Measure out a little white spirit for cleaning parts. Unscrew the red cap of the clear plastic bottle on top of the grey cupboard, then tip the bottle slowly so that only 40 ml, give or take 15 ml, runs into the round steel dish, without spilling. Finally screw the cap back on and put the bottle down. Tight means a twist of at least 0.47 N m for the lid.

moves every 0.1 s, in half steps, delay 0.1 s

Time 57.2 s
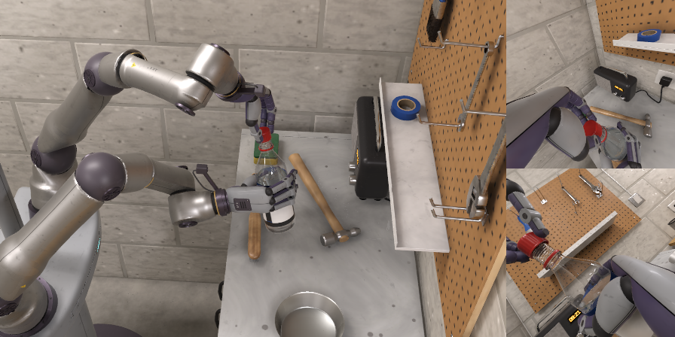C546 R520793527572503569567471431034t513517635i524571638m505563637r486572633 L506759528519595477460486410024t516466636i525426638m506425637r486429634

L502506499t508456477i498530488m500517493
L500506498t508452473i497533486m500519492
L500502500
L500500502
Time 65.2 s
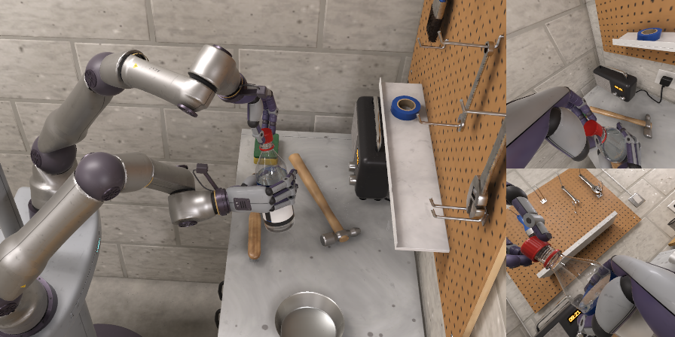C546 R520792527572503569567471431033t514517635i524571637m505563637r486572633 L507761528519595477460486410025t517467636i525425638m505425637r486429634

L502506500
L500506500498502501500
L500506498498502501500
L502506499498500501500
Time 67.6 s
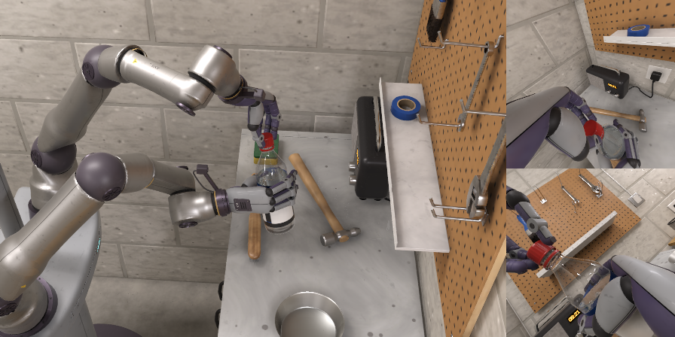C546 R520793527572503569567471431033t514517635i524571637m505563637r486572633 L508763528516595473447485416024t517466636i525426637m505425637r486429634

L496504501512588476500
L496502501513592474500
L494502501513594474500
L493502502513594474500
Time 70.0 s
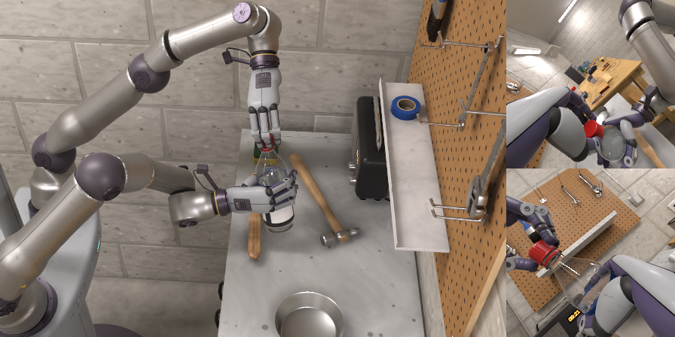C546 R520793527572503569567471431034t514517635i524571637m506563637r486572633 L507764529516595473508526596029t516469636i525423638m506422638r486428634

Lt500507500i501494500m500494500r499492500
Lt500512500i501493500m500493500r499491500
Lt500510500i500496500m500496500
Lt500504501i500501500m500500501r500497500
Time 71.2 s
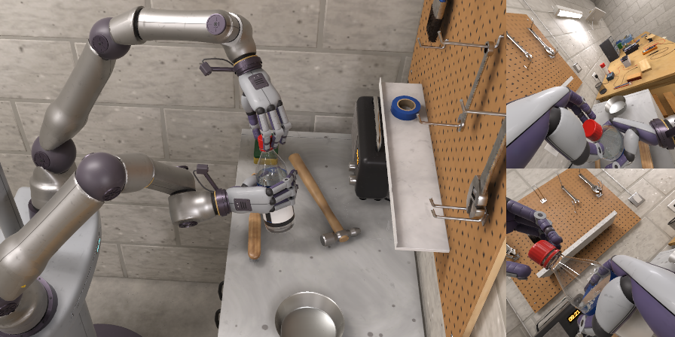C546 R520793527572503569567471431034t513517635i524571637m505564637r486572633 L507765529514595473448530580044t516479637i525419638m506418638r485417634

L498498500489426518500
L499498498490434516500
L499496496490438514500
L499496496490438514500
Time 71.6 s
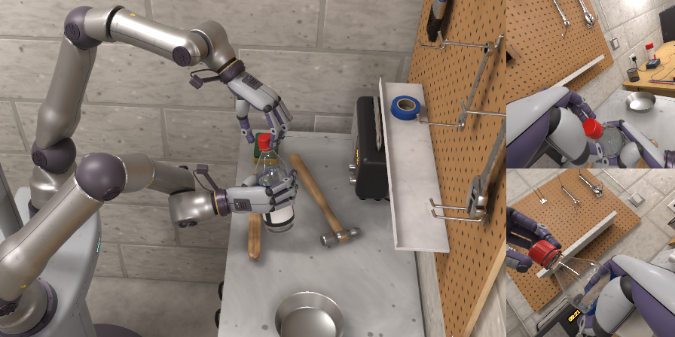C546 R520793527572503569567471431034t513517635i524571637m505564637r486572633 L507765529514595473414526545044t516479637i525419638m506418638r485417634

L499496494490436516500
L501498496490434516500
L503500497489428520500
L503498497488416524500
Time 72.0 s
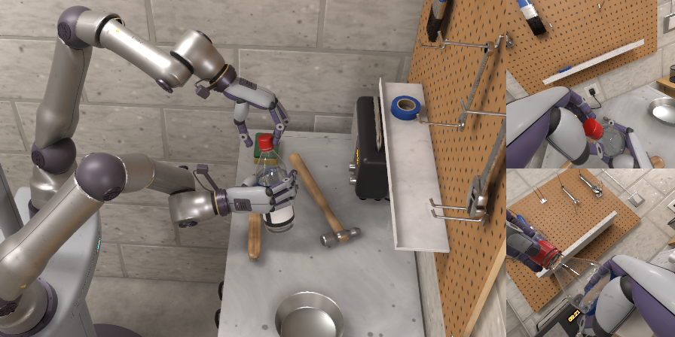C546 R520793527572503569567471431034t513517635i524571637m506564637r486572633 L507764528515595473401514492044t516479637i525419638m505418638r485417634

L505498497485404527500
L505496497485400527500
L505498497487408526500
L502500499491428520500
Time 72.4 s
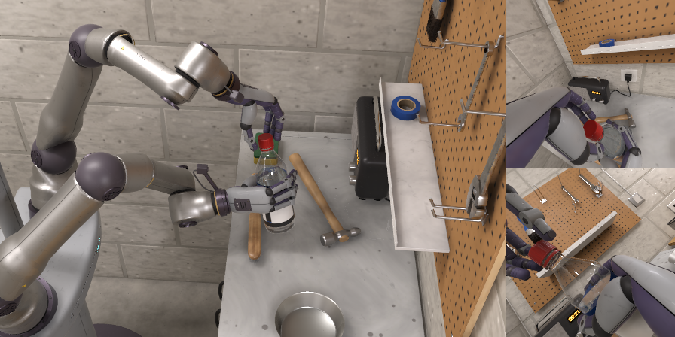C546 R520793527572503569567471431034t513517635i524571637m506564637r486572633 L508763527516595472430491430044t516479637i525419638m505418638r485417634

L502500500494450515500
L500500498498476510500
hold
hold
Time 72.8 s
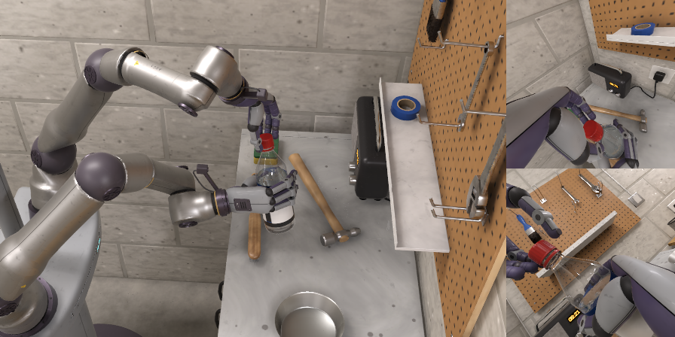C546 R520793527572503569567471431034t513517635i524571637m505564637r486572633 L508763527516595473455482412044t516479637i525419638m506418638r485417634

L500500502
L500500502500500498500t500499500r500503500
L496500499503498495500t501489498i500506499m500503499
Rt503523497i499485496 L495500497503498495500t500498500i500501500m500501500
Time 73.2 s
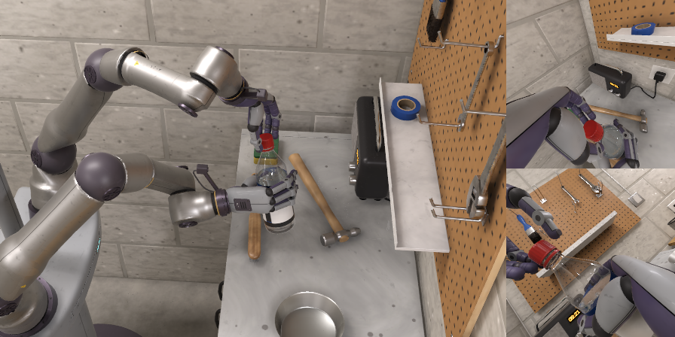C546 R520793527572503569567471431034t513517635i524571637m505564637r486572633 L508763527517595473455483412043t516478637i525419638m506418638r486419634

Lt501492499i500505500m500503500
Lt502479494i499512497m500507498r500505500
Lt503470490i499518495m500510497
Lt504466485i498522492m500511496
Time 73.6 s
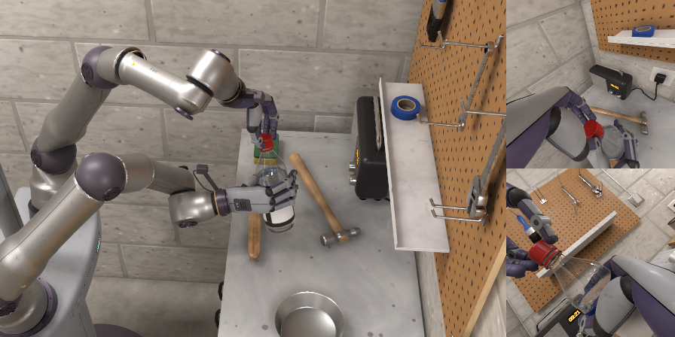C546 R520793527572503569567471431033t513517635i524571637m505564637r486572633 L507764527519595474456485412027t517467635i525423638m506423637r486423634

R500500500 Li498523492
L498500500503514495500i498524492m500513496r500501500
L498502501507534489500r500503500
L498500501510560484500t504466484i498526491m500514495
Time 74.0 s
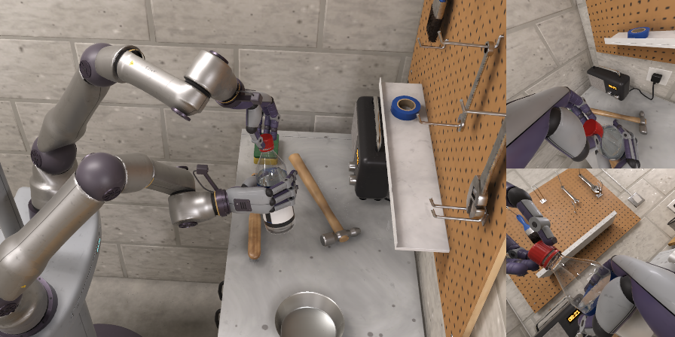C546 R520793527572503569567471431033t513517635i524571637m506564637r486572633 L507764527519595475449488415025t517465635i525424637m505423637r486425634

L498502501515580481500t504461481i498529490m500516495
L496500501516590477500t505457476i497532487m500518493
L496502501516592475500t506455474i497534486
L496502501514586477500m500518493
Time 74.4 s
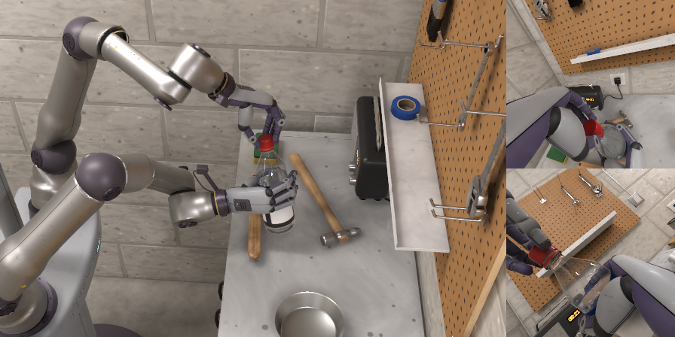C546 R520793527572503569567471431033t513517635i524571637m505564637r486572633 L507764527518595475409507458025t517465635i525424637m506423637r486428634

L496502501514580479500
R500498500498500500500 L498502501513574481500
L499502504511564482500
L501500504510558484500
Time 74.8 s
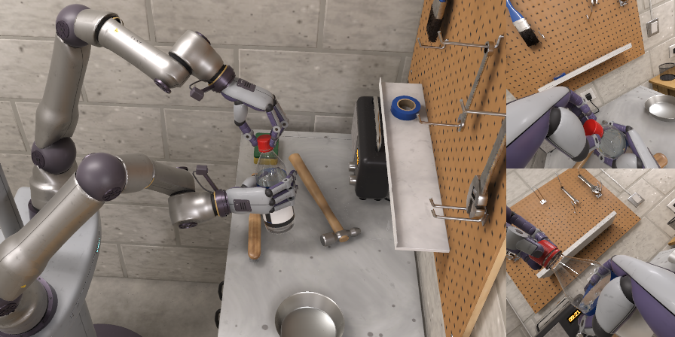C546 R520793526572502569567471431033t513517635i524571637m505564637r486572633 L507764527519595475404523516024t517464635i525424637m506423637r486428634

L501500502510554486500
L502500500510552486500t506456475i497533487
R500498502 L500500500509544490500t504458477i497532487m500517493
L499500498505526495500t503455474i497534486m500517493
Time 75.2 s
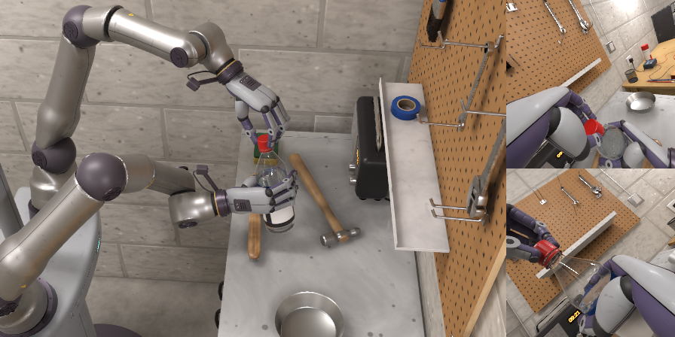C546 R520793526573502569566471431033t513517635i524571637m505564637r486572633 L507764528519595475421530553024t521464635i525423638m506424637r486428634

L499500498t501455474
hold
Lt499455475
Rt503527496i499482495m500495498r500499500
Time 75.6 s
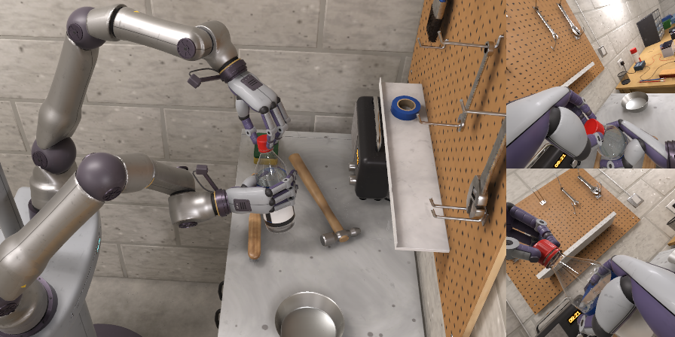C546 R520793526573502569566471431033t514517635i524571637m506564637r486572633 L507764528519595475425531558024t523464635i525423638m506425637r486428634

Rt503529495i499481494m500494497
hold
Rr500498500 Lt498455475
Rm500495498
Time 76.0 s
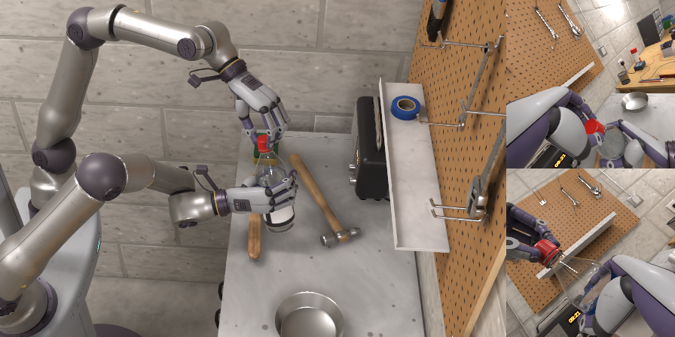C546 R520793527573502569566471431032t514518635i524570637m505563637r486571633 L507764528519595475425530558024t523464635i525423638m505425637r486428634

hold
hold
L500502500503522495500t497456475
L500502500509542488500
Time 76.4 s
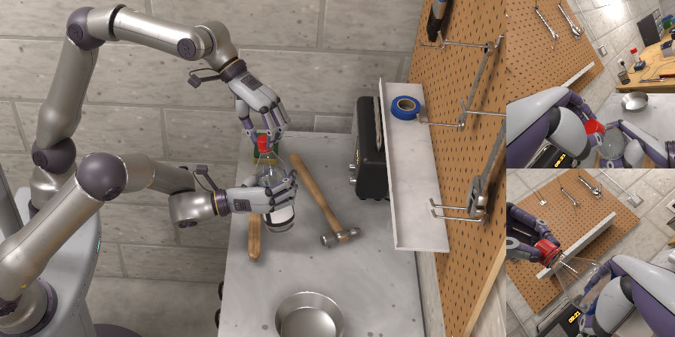C546 R520793527573502569566471431032t514518635i524570637m505563637r486571633 L507764528519595475426531560024t523464635i525423638m505425637r486428634

L502500499510550486500
L500498498509550488500t495456475
L502500500506534491500
hold
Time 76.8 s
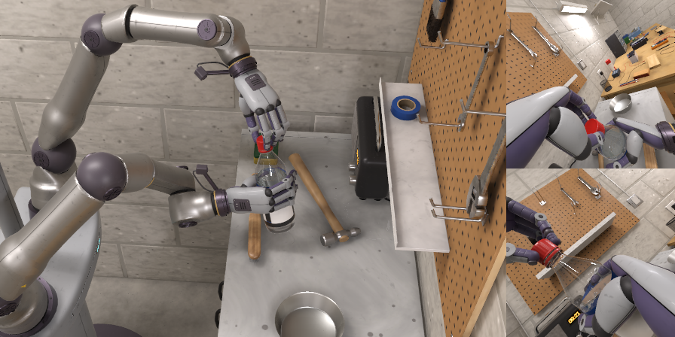C546 R520793527573502568565471430031t514519635i524570637m506563637r486571633 L507764528519595475449531580023t525465635i525423638m506426637r486428634

hold
Rt502527495r500498500 Lt492455474
L500500500500506500500
L500500500503520495500
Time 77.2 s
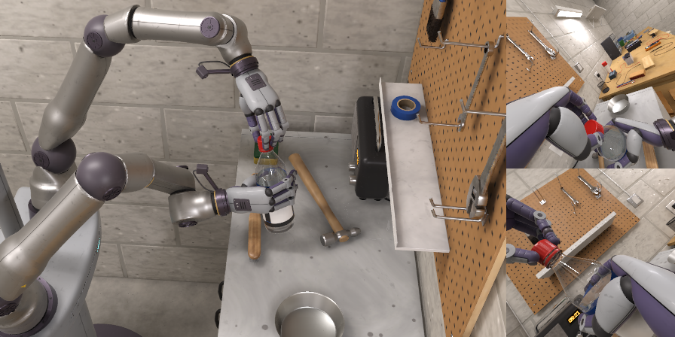C546 R520793527573502568566471431031t514519635i524570637m506562637r486570633 L507764528519595475454531583023t524465635i525425637m506425637r486428634

Rr500497499 L502500500506536491500
L502500500509542490500t492456475i498531487
L502500500509542490500
L500500500506528493500
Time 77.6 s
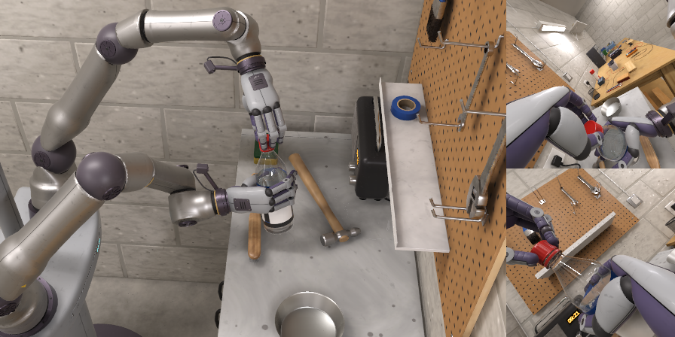C546 R520793527574503568565471430030t513519635i524570637m505562637r487569633 L507764528519595475473530592022t524464635i525426637m506425637r486428634

hold
L500498500500504498500t498456475i499519492m500527489r501510496
Rt499526496m500498500 L502500499t500460477i500503500m500532487r501515495
Lt501461478i499508497m500530488r501512496
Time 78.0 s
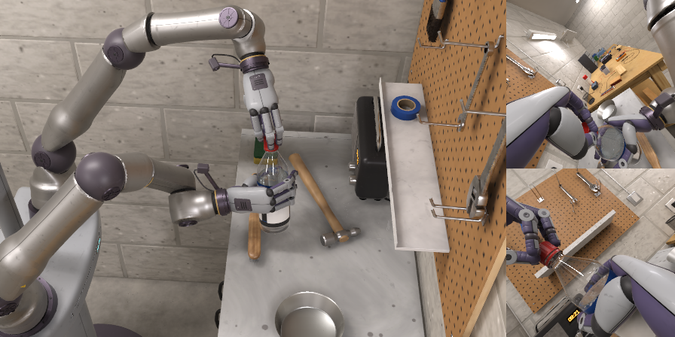C546 R520793527573503569567473431030t516520635i524571637m506561636r487567632 L507764528519595474485528595007t514458633i523450629m506420638r486425635

L504500499500502500500t501460477i499509496m500530488
L504498499503512497500
L506498501506522493500
L506500501506528491500t500461479i500506497m500528489
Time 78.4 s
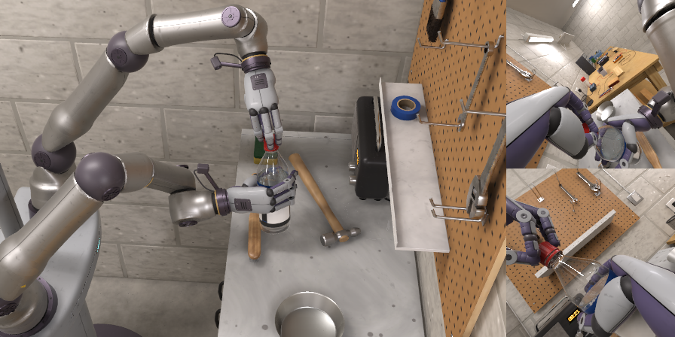C546 R520793527572503569567473431030t515519635i524572637m506561637r487567632 L507764528519595474489528595006t515459634i522451630m505421639r486426634

L506500501506528491500t497466482i500502499
L504500499503518495500t496468484i500501499m500526489r501508497
Rt498526495m500497498 Lt495470485i500500499
Lt494472487i500499501m500524490
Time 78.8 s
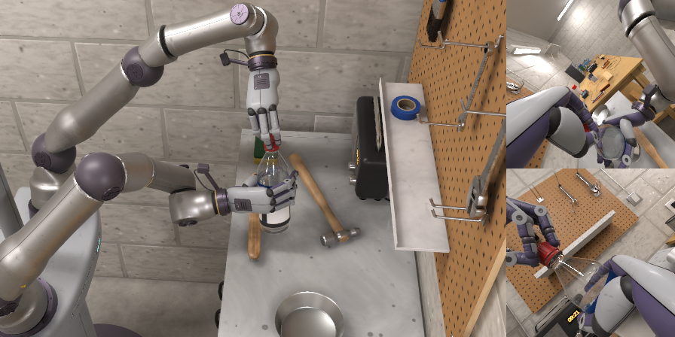C546 R520793526573503568566473430030t515520635i524572637m505561637r487567632 L508764529519595474507525597006t517459634i522452630m505421639r486428634

Lt494474488i500498501r501507498
Lt495480491i500499501m500518493r500505498
Lt498493497i500499500m500506498r500502500
Lt500500499m500499500r500499500
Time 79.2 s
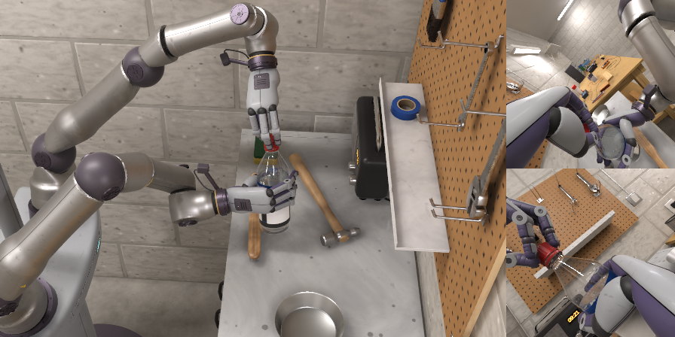C546 R520793526573503568566473430030t514520635i524572637m506561636r487567632 L508764529519595474507525597007t517459635i522451629m506421639r486428634

Lt500501500i500498500m500499500r500498500
Lt500501500i500497501m500498500r500498500
Lt500501500i500496502m500497500r500498500
Lt499506500i501489504m500495499r500495500
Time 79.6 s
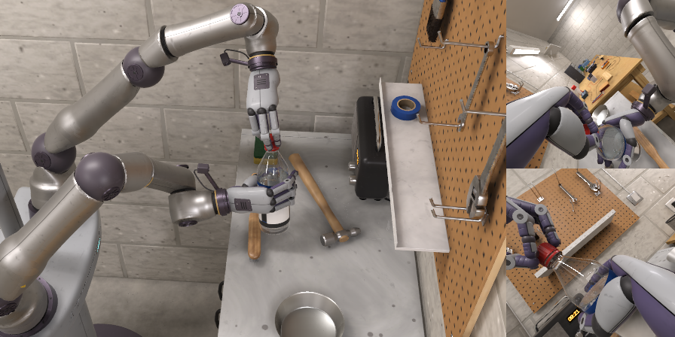C546 R520793527572504569567473431030t514520635i524572637m505561636r487567632 L507764529519595474508525597010t518462635i522451628m506419639r486425634

Lt499514501i502472508m500491499r499490499
Lt499519502i504459509m500488499r499486499
L503500497500500500500t499517501i504451506
Lt500511501i503463501m500497500r500495500
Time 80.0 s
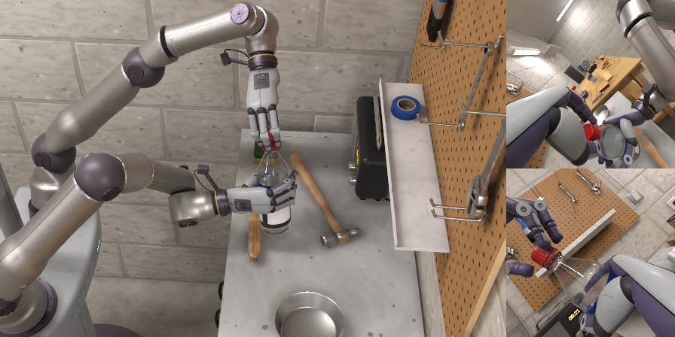C546 R520793527572503570568473432029t511520635i524571637m505561637r487568632 L508764529519595474508525597047t517478636i525421637m505408638r485413634

Li501495500m500502500
L500500502500498500500t500503500i499509501r500499500
L500498500499488504500i499512501m500503500
Rt504525496r500498500 L500498498496476507500
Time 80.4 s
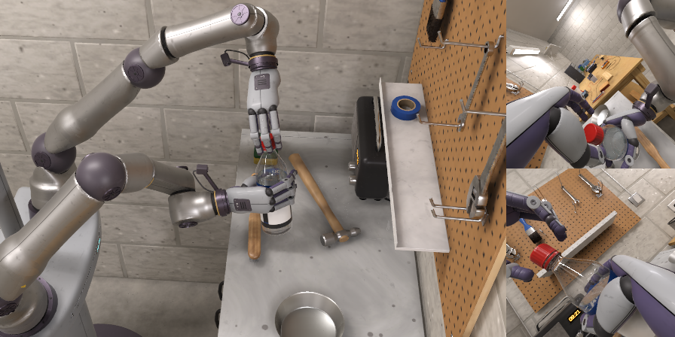C546 R520793527572503569567471431029t510520635i524571637m505562637r487568632 L508764529519595475506525597062t517486637i526407638m505408638r485410634

L503496497493458511500
L505496497492442515500i500501500
L506494499489432518500
Rt505525496m500498499r500497499 L506494499487426519500
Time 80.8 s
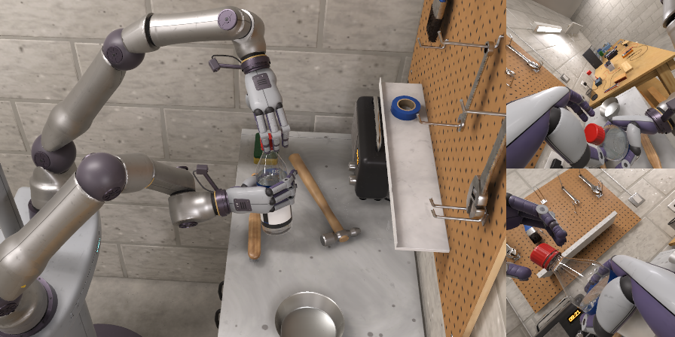C546 R520793527572503569567470431030t511520635i524571637m506562637r487568633 L509764528518595476470528591060t516486637i526410638m505410638r485409634

L502496500489422520500
L498500500489422520500
L498498500489426518500
L499498498490432516500
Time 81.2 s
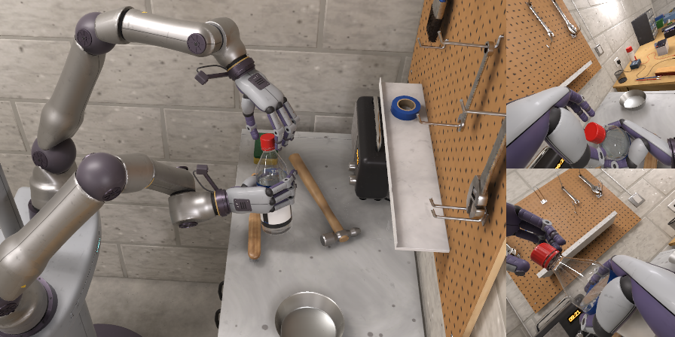C546 R520793527572503569567470431030t512520635i524571637m506562637r487567633 L509764528515596477427527562060t516487637i526410638m506410638r485409634

L499498496491446512500
L499498496494460509500
L500498498497476505500
hold
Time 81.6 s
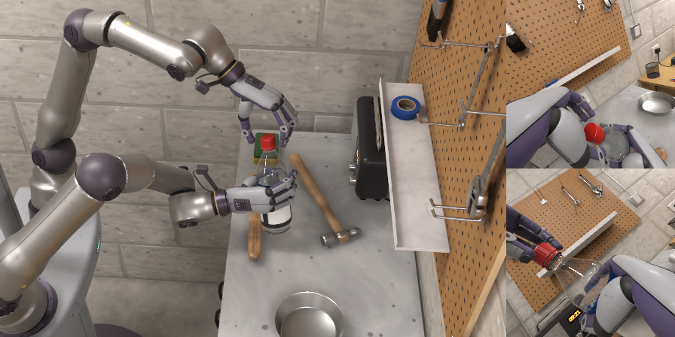C546 R520793527572503569567470431030t512520635i524571637m505562637r487567633 L509763528515596477405521525060t516487637i526410638m506410638r485409634

hold
hold
Rt505526496 L498506508499500506500t500495500i500505500m500506499r500505500
L497508512496502509500t500490500i499511500m500511499r501511500
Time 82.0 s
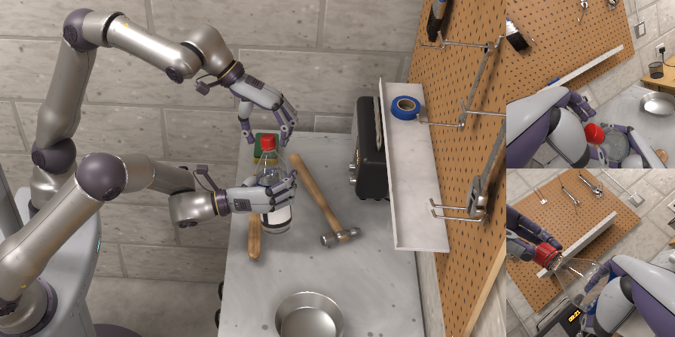C546 R520793527572503569567471431030t512520635i524571637m506562637r487567633 L509763528515596477404520522060t516486637i526410638m506410638r485410634

L498506508t500488500i499512500m500512500r501512500
L498502501500502502500t500489500i499512500m500512500r501512500
Lt500491500i499512500m500511500r501512500
L500500500t500491500i500499500m500510500r501510500
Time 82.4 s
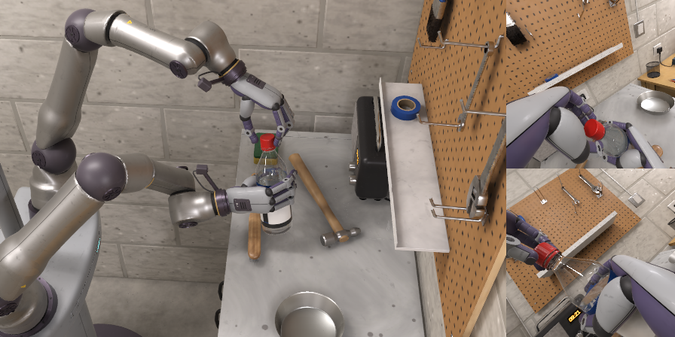C546 R520793527572503569566470431030t512520635i524571637m506562637r487567633 L509764529511596475404517523033t516474637i525423638m505425638r486424634

Lt500497500i500502499m500501500r500505500
Lt502482494i499514496m500505497
Rt506526496i498480494m500498500 Lt504463484i498527491m500512494
Lt504464484i498527491m500514494
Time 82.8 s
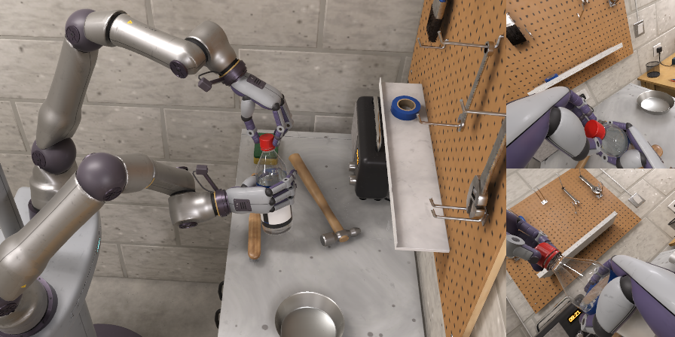C546 R520793527572502569566470431030t512520635i524571637m505562637r487567633 L509764529510596475404516523028t517470637i525424638m506426638r487431634

Lt505463483i498528490m500514494
Lt504466485i498526490
hold
hold
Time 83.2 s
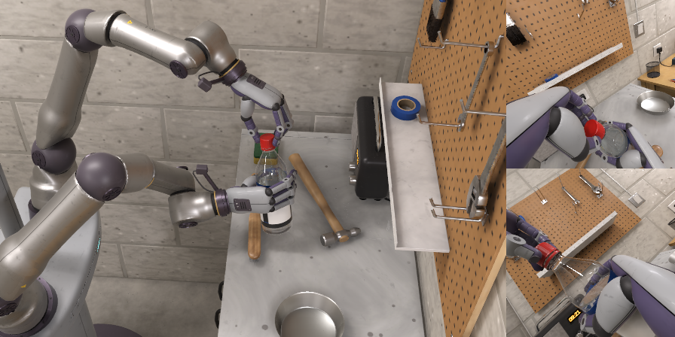C546 R520793527572503569566470431030t513520635i524571637m506562638r487567633 L509764529511596475404517523025t516468636i525425638m505427638r487431634

L500500502500514498500t506459480i497531488m500516493
L501502502503526495500t507454476i497533486m500518492
L501502502504532493500t506453473i497535484m500518491
L500500502504534493500
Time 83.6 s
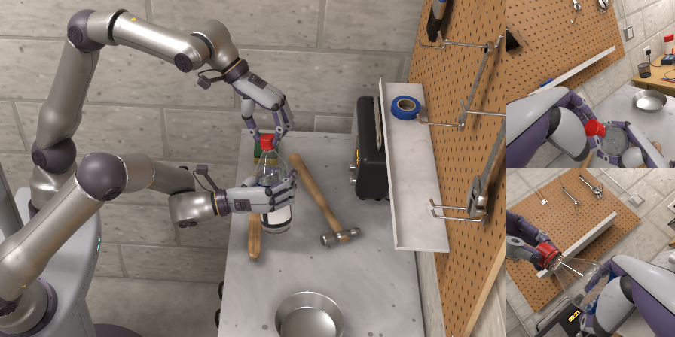C546 R520793527573503569566470431030t513520635i524571637m505562638r487567633 L509764529510596475408519534024t519467636i525425638m505428638r487431634

L501500502504534493500m500517492
L502500500504530493500t500454474i497537484
L500500502501520494500
hold
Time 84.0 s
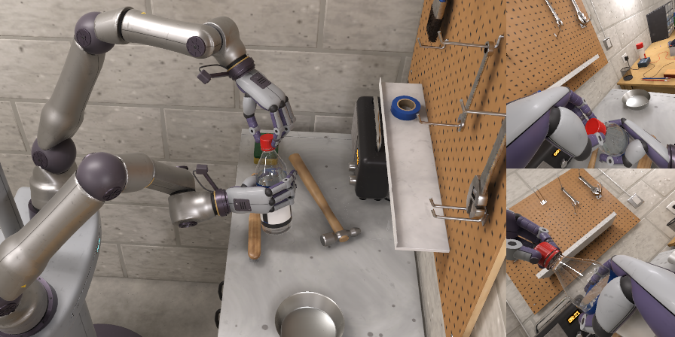C546 R520793527573502568566470431030t513520635i524571637m505562637r487567633 L509764530510596475418523553023t525466635i525424638m506430637r487431634

Lt495454474m500514493
hold
L500500500502506500500t493454474
L502500500503518497500
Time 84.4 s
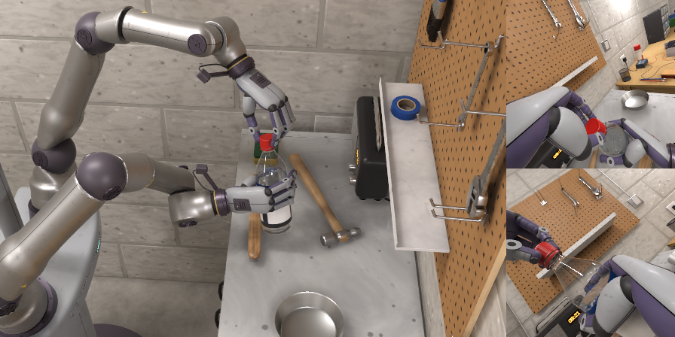C546 R520793527573502568565470430030t513520635i524571637m506562637r487567633 L509764530511596474420524555023t526466635i525424638m506430637r487431634

L503500503503528495500
L501500502503522497500t492454475
L500500500500510498500t490454475m500513494
hold
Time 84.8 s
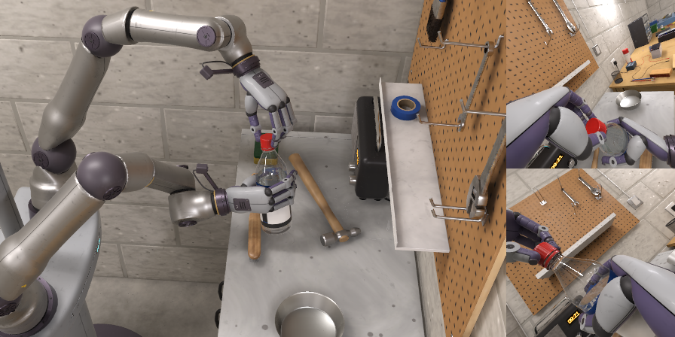C546 R520793527574502567565470430030t513520635i524571637m506562637r487567633 L510764530510596475428525565022t528466635i525424638m506431636r487431634

Lt488454474
Lt492462482i498529489m500510495
Lt495487497i499510498m500503499
Lt500501500i500499500m500499500
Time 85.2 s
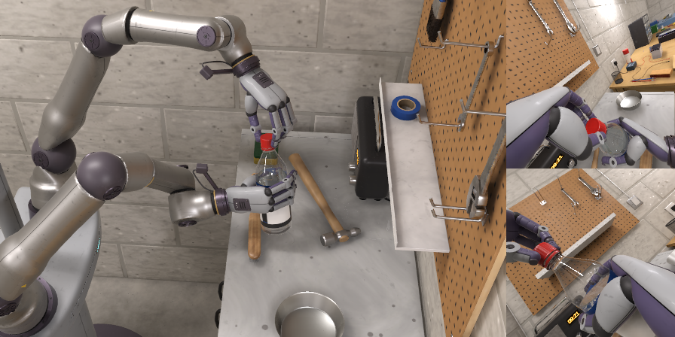C546 R520793527574502567565470430030t513520635i524571637m506562637r487567633 L510764530510596474428525565022t528466635i525424638m505431637r487431634

Lt499501500i500499500r500498500
Lt498502500i500498500m500498500r500497500
Lt498502500i500499500m500497500r500497500
Lt497507500i500496499m500493500r499493500
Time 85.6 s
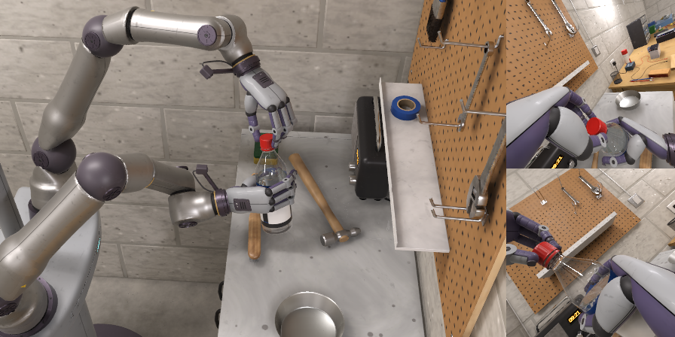C546 R520793527573502569566470431030t513520635i524571637m505562637r487567633 L510764530510596475429525566028t529469636i525421639m506429637r486429634

Lt493511501i501492499m500488500r499488500
Lt491509501
Lt492505501i500498500m500495501
L500498500t495504501i500500501m500497501r500496500
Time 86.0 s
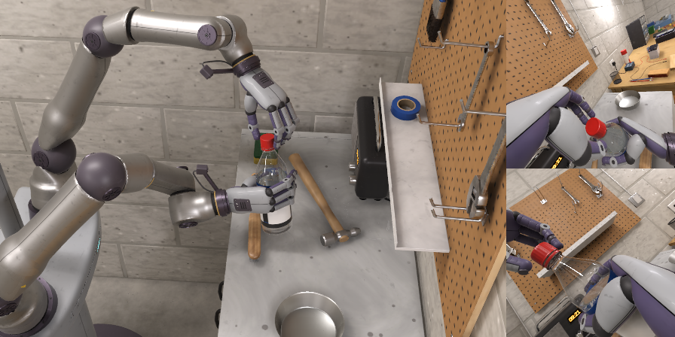C546 R520793527572503569566470431030t513520635i524571637m505562637r487567633 L510764530510596475429525566047t521479636i526413638m505417637r485417634

Rt506526496m500497498r500497499 L500490502500498500500t497508500i500495500m500492500r499492500
L497482503500494502500t498509500m500491500r499491500
L496470507499488504500
L495460511499486504500
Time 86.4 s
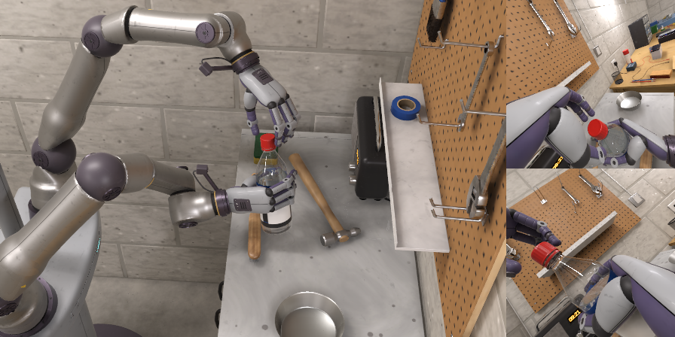C546 R520793527572503569567470431030t514520635i524571637m505561637r487566632 L509762531510596475427524564062t517487637i526409638m505409637r485409634

L496464509500488502500
L498474508500490502500
L499482504500494502500
L500486502500496502500
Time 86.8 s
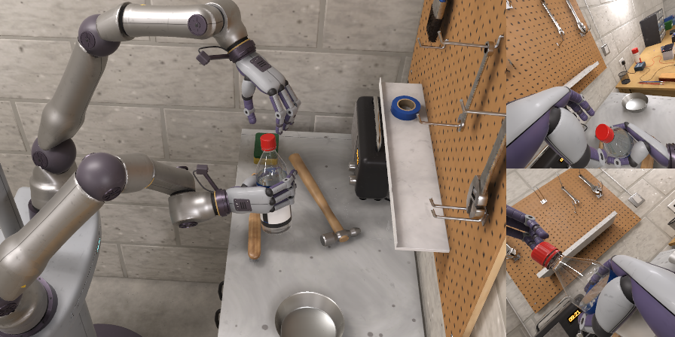C546 R520793527572503569566470431030t514520635i524571637m506561637r487566632 L509755532510596475421523557064t517489637i526408638m506408638r484407634

hold
L500498502
Rt504526495m500499499
hold
